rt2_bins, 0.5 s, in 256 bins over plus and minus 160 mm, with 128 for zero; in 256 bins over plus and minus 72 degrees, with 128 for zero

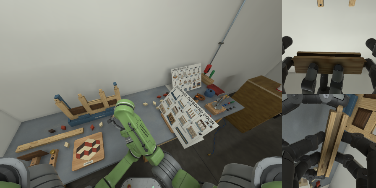R 477 128 282, 49 23 -84, 63 57 52, 16, tips 19 -11 146, 18 21 145, -18 12 146, -18 -21 146. L 485 133 259, 80 38 47, -43 90 0, 112, tips 18 64 146, 18 -64 146, -18 -68 146, -18 68 146. Base. Head 0 45. Camera 113 1 831, 71 0 -71, 0 -100 0

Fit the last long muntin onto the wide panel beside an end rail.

0 128 128 128 128 128 128 252 128 128 128 128 128 128 128 128 128 128 128 128 128 128 128 128 128 128 0 128 135 128 128 120 128 128 116 134 128 141 135 128 128 128 128 128
